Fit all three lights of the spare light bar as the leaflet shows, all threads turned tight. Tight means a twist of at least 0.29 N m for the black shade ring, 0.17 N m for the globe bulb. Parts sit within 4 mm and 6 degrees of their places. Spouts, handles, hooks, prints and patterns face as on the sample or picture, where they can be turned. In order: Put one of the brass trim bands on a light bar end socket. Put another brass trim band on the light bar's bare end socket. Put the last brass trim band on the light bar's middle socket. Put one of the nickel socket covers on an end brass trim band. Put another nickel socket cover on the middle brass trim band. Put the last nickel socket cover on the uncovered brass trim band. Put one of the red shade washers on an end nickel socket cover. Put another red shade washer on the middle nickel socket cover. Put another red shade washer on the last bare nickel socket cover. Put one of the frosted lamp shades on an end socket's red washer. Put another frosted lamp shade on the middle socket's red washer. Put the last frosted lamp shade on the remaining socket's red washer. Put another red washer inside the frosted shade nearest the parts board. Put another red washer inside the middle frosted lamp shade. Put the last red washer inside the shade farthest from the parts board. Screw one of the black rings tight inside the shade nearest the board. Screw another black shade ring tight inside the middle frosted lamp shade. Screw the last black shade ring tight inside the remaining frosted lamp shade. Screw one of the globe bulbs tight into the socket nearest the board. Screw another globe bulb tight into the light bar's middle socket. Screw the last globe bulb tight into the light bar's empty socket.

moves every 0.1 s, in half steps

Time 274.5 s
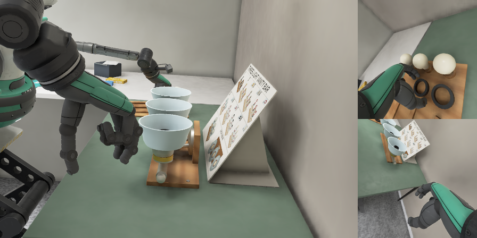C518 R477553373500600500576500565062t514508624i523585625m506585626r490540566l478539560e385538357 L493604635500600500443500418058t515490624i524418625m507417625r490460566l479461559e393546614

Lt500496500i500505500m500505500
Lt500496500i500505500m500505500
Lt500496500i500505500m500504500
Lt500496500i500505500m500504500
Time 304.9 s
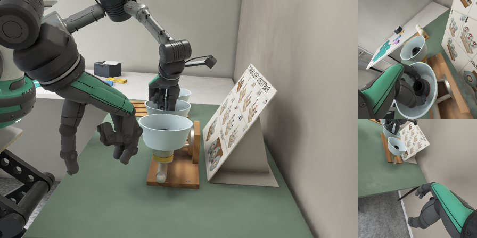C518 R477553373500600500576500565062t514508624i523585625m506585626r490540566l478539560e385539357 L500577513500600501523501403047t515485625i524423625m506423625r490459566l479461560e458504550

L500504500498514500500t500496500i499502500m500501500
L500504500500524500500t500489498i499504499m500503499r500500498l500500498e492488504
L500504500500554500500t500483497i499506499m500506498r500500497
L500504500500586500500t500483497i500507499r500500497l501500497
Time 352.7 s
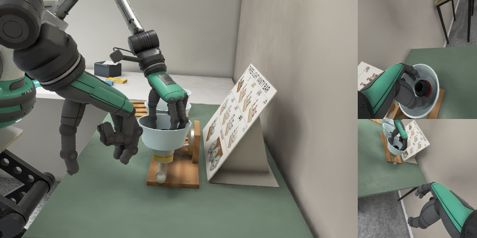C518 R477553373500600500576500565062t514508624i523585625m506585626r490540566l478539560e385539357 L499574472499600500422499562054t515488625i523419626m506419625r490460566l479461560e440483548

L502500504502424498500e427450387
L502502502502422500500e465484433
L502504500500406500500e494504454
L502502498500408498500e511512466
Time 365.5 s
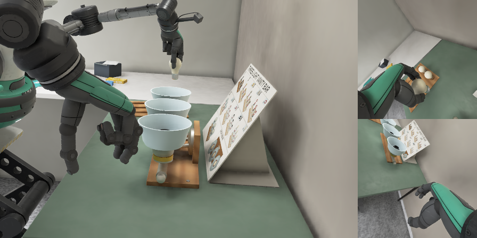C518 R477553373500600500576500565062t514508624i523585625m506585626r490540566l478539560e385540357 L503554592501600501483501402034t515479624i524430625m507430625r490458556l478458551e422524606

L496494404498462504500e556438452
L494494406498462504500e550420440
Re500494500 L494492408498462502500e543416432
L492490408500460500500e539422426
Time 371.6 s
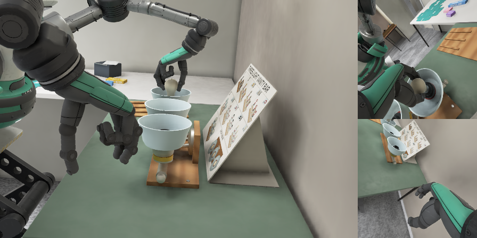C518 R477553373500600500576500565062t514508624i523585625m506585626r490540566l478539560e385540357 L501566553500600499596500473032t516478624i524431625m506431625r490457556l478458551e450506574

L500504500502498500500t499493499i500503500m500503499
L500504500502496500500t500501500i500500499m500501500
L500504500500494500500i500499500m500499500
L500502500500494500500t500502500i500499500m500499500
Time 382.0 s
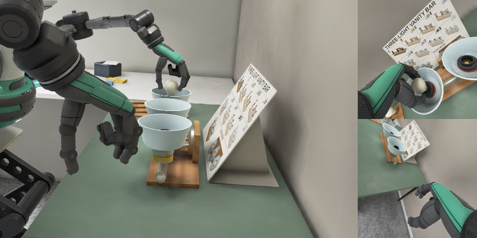C518 R477553373500600500576500565062t514508624i523585625m506585626r490540566l478539560e385539357 L501565553500600499400500496047t515484625i524422626m506422626r490460566l479461560e413529611

L502502500502388500500
L502502500502388500500
L500504500502388502500
L500502500502388502500e583438431
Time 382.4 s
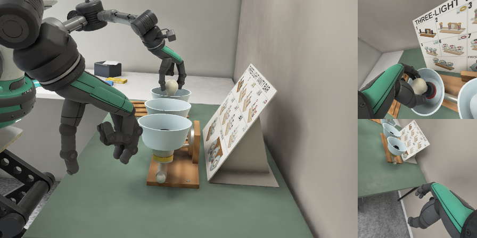C518 R477553373500600500576500565062t514508624i523585625m506585626r490540566l478539560e385539357 L501565553501600499433499426047t515484625i524422626m506422626r490460566l479461560e427519603

L500502500502386502500
L500502502502386504500e571458425
L498504500502388504500e561460424
L498502500502388504500e547458424
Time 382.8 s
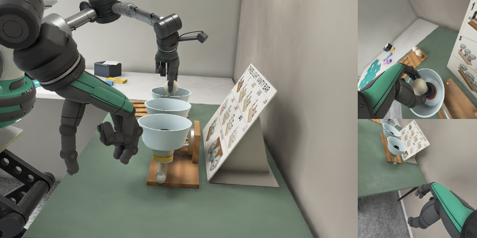C518 R477553373500600500576500565062t514508624i523585625m506585626r490540566l478539560e385539357 L501565553500600499507499400047t515484625i524422626m506422626r490460566l479461560e441510588

L500500500502388502500e539470432
L500500500502392500500e534482443
L500500500502424500500
hold
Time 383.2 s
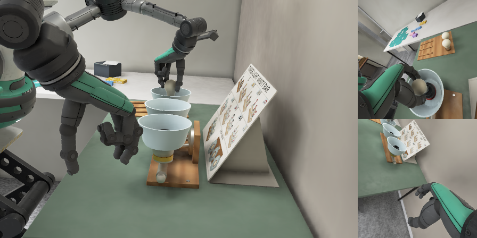C518 R477553373500600500576500565062t514508624i523585625m506585626r490540566l478539560e385539357 L501565553500600501565500424047t515484625i524422626m506422626r490460566l479461560e448506577

hold
hold
Lt500498500i500502500m500502500
L500504500500504500500t500494500i500505500m500506500
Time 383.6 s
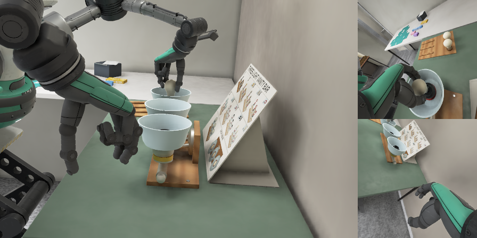C518 R477553373500600500576500565062t514508624i523585625m506585626r490540566l478539560e385539357 L501565553500600500565500424045t515483625i524424626m506423626r490460566l479461560e448506577

L500504500500506500500i500505500
L500504500498506500500t500498500i500505500m500506500
L498502500498506500500t500501500i500505500m500506500e494492500
L498502502500510500500i500506500m500506500
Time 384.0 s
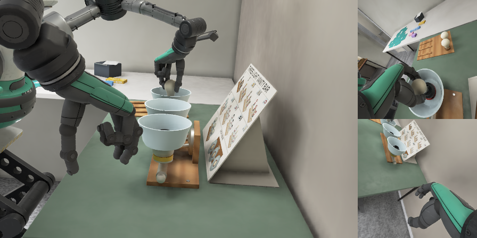C518 R477553373500600500576500565062t514508624i523585625m506585626r490540566l478539560e385540357 L501565553500600500561500421037t516482625i524430626m506430626r490460566l479461560e448506577

L500502500500516500500t500495499i500501500m500502499
L500502500500526500500t500487498i499503499m500503498r500500499l500499498
L500502500500558500500t500481496i499506498m500506497r500500497l501500497
L500502500500590500500t500480496i499508498m500508497l501500497e463486533
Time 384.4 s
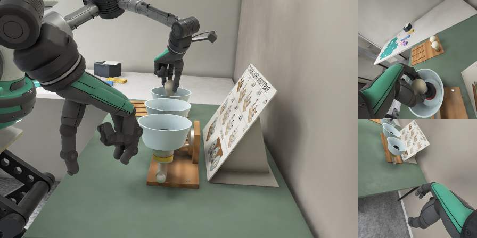C518 R477553373500600500576500565062t514508624i523585625m506585626r490540566l478539560e385540357 L501566553499600500534500406034t516479624i524430625m506431625r490460564l479461557e446505579

L498500500500608500500i499509498m500509497r500500497l501499497
L498500500498610500500r500500497l501500497
L498500500498610500500r500500497l500500498e441532576
L498500498498610498500t499482496r500500497l500500498e439560584
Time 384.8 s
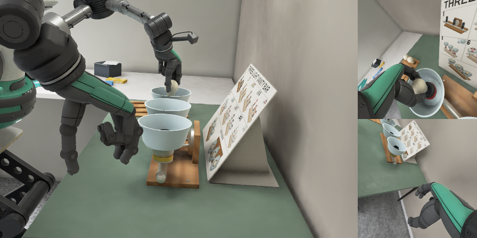C518 R477553373500600500576500565062t514508624i523585625m506585626r490540566l478539560e385540357 L501566553499600500457500409034t516479625i524430625m506431625r490460560l479461554e435506591

L498502498498612498500e433578585
L496500500498612500500r500499498l500499498
L496500500498610500500
L496500498498610498500
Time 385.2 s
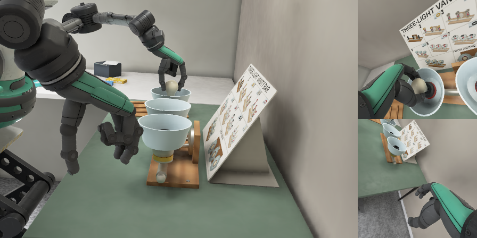C518 R477553373500600500576500565062t514508624i523585625m506585626r490540566l478539560e385539357 L501566553499600500406499467034t516478625i524429626m506430625r491459558l479460552e421522606

L496500500498610498500i499510498r499499498l500499499
L496500500498610500500
L498500500498610500500
L498500500496610500500t500484496m500511497r500498499
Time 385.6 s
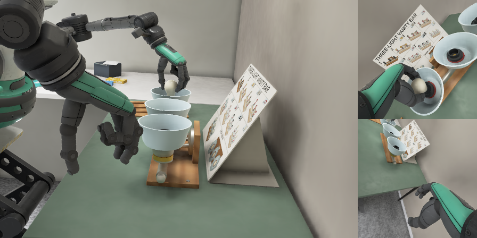C518 R477553373500600500576500565062t514508624i523585625m506585626r490540566l478539560e385539357 L501566553500600501410499543034t515478624i524429626m506429625r490459556l478459551e411532611

L498500500496610502500
L498500500496610502500e539478484
L498500500498612502500
L498500502498612502500
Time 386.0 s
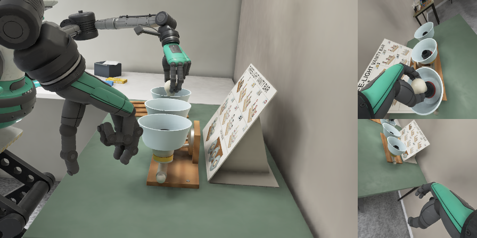C518 R477553373500600500576500565062t514508624i523585625m506585626r490540566l478539560e385540357 L501566553500600501468499595034t515478624i524430626m506430626r490457556l478459551e418529609

L498500502498612502500e582472459
L498500500498610502500
L498500500498610502500e584478443
L498500500498612502500
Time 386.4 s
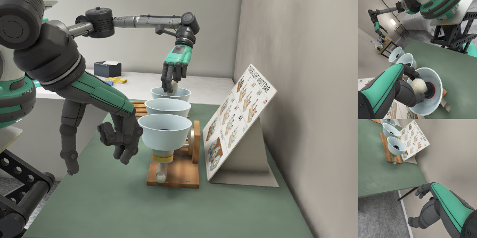C518 R477553373500600500576500565062t514508624i523585625m506585626r490540566l478539560e385539357 L501566553500600500544500590034t514478624i524430626m506430626r490457556l478459551e435525600

L498500500500612500500e575480431
L498500500500610500500
Re502500500 L498500500500602500500t502482496e548466436
L498502500500594500500e529434433
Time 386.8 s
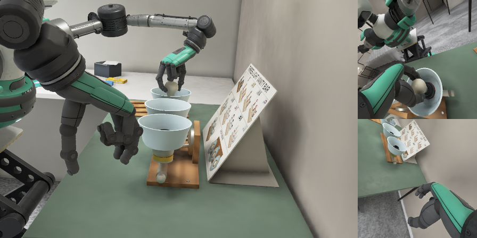C518 R477553373500600500576500565062t514508624i523585625m506585626r490540566l478539560e385539357 L501566553500600499594500534034t515479624i524431626m506431626r490457556l478459551e448521587

Re500496500 L498500500502594500500e517418429
L498500502502600500500e507426436
L498500502500584500500e502452458
L498500502500544500500
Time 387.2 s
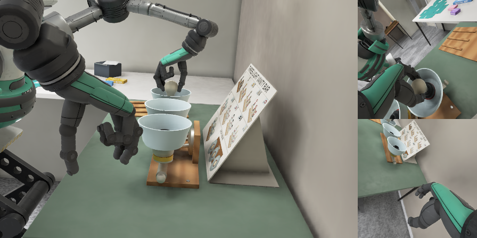C518 R477553373500600500576500565062t514508624i523585625m506585626r490540566l478539560e385539357 L501566553500600500598500478034t516479625i524431626m506431626r490457556l478459551e450507575

hold
L500500500500502500500
hold
hold
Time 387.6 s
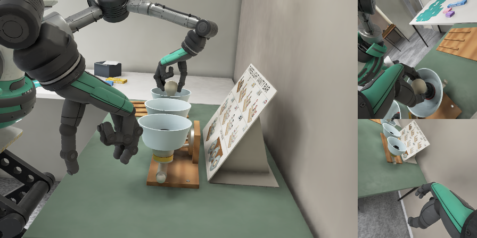C518 R477553373500600500576500565062t514508624i523585625m506585626r490540566l478539560e385539357 L501566553500600500596500472034t516479625i524431626m506431626r490457556l478459551e450507574

L500500502500496500500t500491499i499504499m500504499
L500500502500494500500t499500500i500501500m500501500
L498500500500494500500t500501500i500499500m500499500
L498500500500494500500t501501500i500498500m500499500
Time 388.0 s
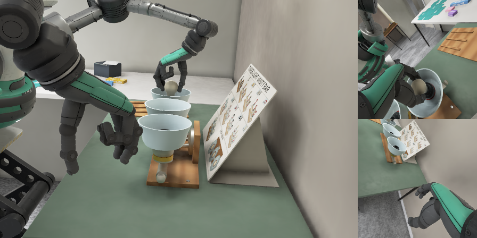C518 R477553373500600500576500565062t514508624i523585625m506585626r490540566l478539560e385539357 L501566553500600500597500475037t515482625i524429626m506430626r490457556l478459551e450507574

L500500500500488500500t501501500i500498500m500498500
L500502500500476500500t501502500i500497500m500497500
L500502500500442500500t500505499i500494499m500493499r500501504l500501502e497526526
L500502500500410500500t500503499l500502505e490544548
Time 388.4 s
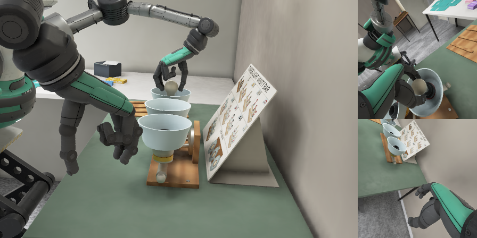C518 R477553373500600500576500565062t514508624i523585625m506585626r490540566l478539560e385539357 L501566553500600500600500505046t515485624i524424625m506424625r490458558l478459553e450509576

L500504502500392500500t499500500i500497500m500497500r500503504e480546561
L498504502500388500500r500501505e461538570
L498502500500388500500t500499500r500501505l501500502
L498500500500388500500r500500504e435530575
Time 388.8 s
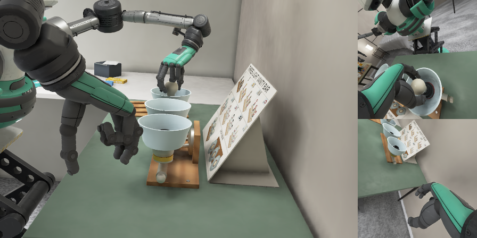C518 R477553373500600500576500565062t514508624i523585625m506585626r490540566l478539560e385539357 L501566553499600501567500574047t515484624i524423625m506422626r490460564l478461557e444517590

L498500500500388498500l501500502
L498500500498388498500r500500501l500500502e415538573
L500498500498388498500r500500501
L500502500500388498500
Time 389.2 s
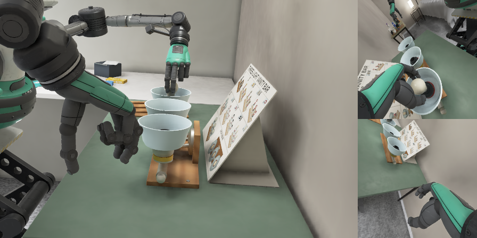C518 R477553373500600500576500565062t514508624i523585625m506585626r490540566l478539560e385539357 L501566553499600500494499600047t515484624i524423625m506423626r490460566l478461559e428524604

L498502500500388498500
L498500498500388498500
L500500498500392498500e441520520
L500502498500394498500
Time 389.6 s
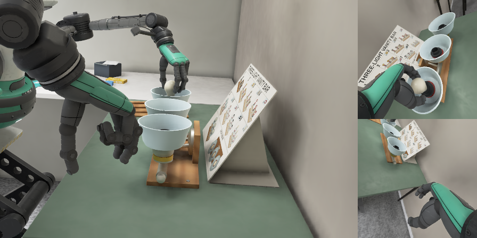C518 R477553373500600500576500565062t514508624i523585625m506585626r490540566l478539560e385539357 L501566553500600500425499566047t515484624i524423625m506423626r490460566l478461559e413530611

L500502498500394500500
L500502498500394500500
L500500498502392500500
L500502498502390500500
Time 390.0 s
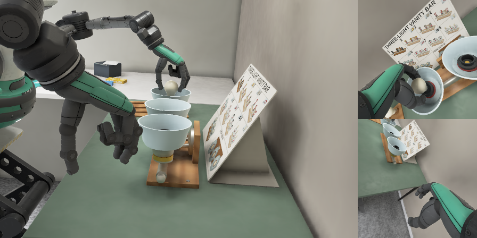C518 R477553373500600500576500565062t514508624i523585625m506585626r490540566l478539560e385539357 L501566553500600500400500496047t515484624i524423625m506423626r490460566l478461559e413529611

L500504500502388500500
L500504500502386500500
L500502500502386502500e584432441
L500502500502388502500e581430429
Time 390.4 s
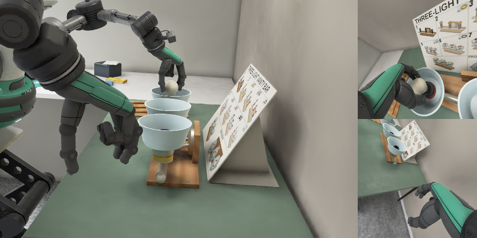C518 R477553373500600500576500565062t514508624i523585625m506585626r490540566l478539560e385539357 L501566553501600499433500425047t515484624i524423625m506423626r490460566l478461559e427518603

L500502500502388502500
L500502500502388504500e573462425
L498504500502388504500e565470425
L498502500502388504500e553472428
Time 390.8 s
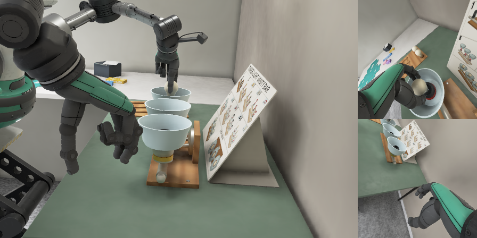C518 R477553373500600500576500565062t514508624i523585625m506585626r490540566l478539560e385539357 L501566553500600500507500400047t515484624i524423625m506423626r490460566l478461559e441509588

L498502500502388502500e541472432
L500500500502390500500e532482445
L500500500502424500500
L500502500500468500500
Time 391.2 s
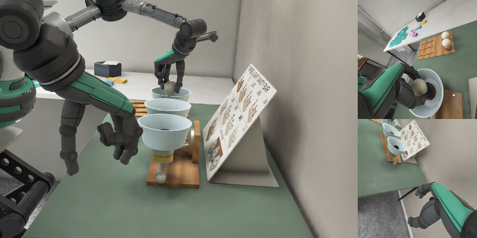C518 R477553373500600500576500565062t514508624i523585625m506585626r490540566l478539560e385539357 L501566553500600500563500422047t515484624i524423625m506423626r490460566l478461559e448506577

hold
hold
Lt500499500i500502500m500503499
L500504498500504500500t500495500i500505500m500506499
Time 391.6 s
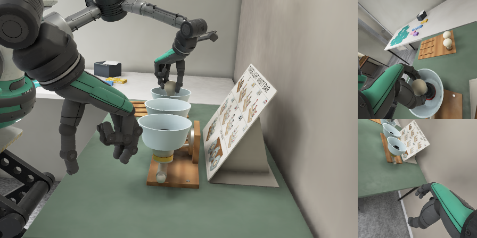C518 R477553373500600500576500565062t514508624i523585625m506585626r490540566l478539560e385539357 L501566553500600500565500424045t515484624i524424625m506424625r490460566l478461559e448506577

L500504500500506500500i500505500
L500502500500508500500t500496500i500505500m500504500
L500502500500508500500t500501500i500505500m500504500
L500502500500508500500i500505500m500499500
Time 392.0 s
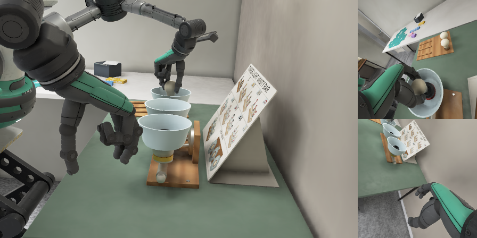C518 R477553373500600500576500565062t514508624i523585625m506585626r490540566l478539560e385539357 L501566553500600500561500421038t515482624i524429626m506429625r490460566l478461559e448506577

L500502500500514500500t500497500i499501500m500501500
L500502500500528500500t500491499i499502499m500502499r500500498l501500499e490490504
L500502500500560500500t500490499i499503499m500503499r500500497l501500497
L498502500498590500500t500492499m500503499r500500497e463484533
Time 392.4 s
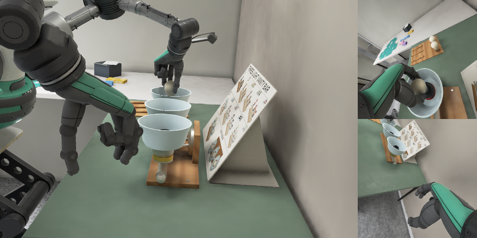C518 R477554373500600500576500565062t514508624i523585625m506585626r490540566l478539560e385539357 L501566553500600500534500406036t516480624i523429625m506429625r490460564l479461557e446505579

L498500500498608500500t499492499i500505499m500504499r500500497l500500497
L498500500500612500500t499491499m500505499r500500497
L498502500500612500500t499490498i500506499r500500497l500499498e441528572
L498502498498612500500t499489498m500505499r500500497l501499498e437558583
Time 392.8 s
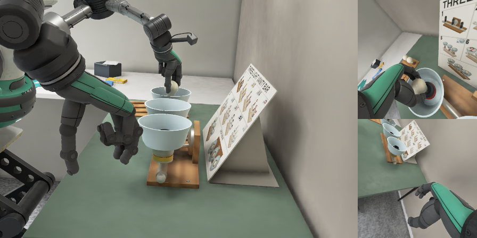C518 R477553373500600500576500565062t514508624i523585625m506585626r490540566l478539560e385539357 L501566553500600500466500406035t516479624i524429625m506429625r490460561l479460555e436507591

L498502498498612500500l501499498e433582585
L498502500498612498500i499507498m500506498r500499497l500499498
L498500500498610498500
L498500500498610500500
